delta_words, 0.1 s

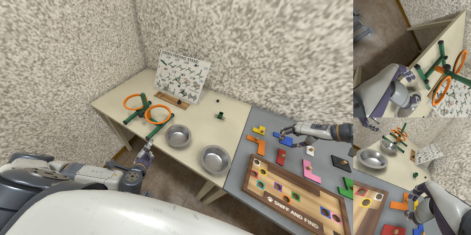R 499 482 272, -3 100 5, -66 -6 75, 32, tips 15 24 124, 24 70 125, 6 71 125, -10 40 66, -22 39 59. L -135 555 298, 37 0 93, 40 -91 -16, 46, tips 15 -17 125, 24 -77 126, 7 -77 125, -9 -40 66, -22 -39 60. Base. Head 17 50. Camera 1499, 0 76 65, 100 0 0

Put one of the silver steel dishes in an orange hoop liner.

R left 2 up 3 tipaway 1 ccw 1 tipleft 1 open 1t500499500i500501500m500501500r500500500l500500500 L close 1t500500500i500500500m500500500r500500500l500500500 B500500500
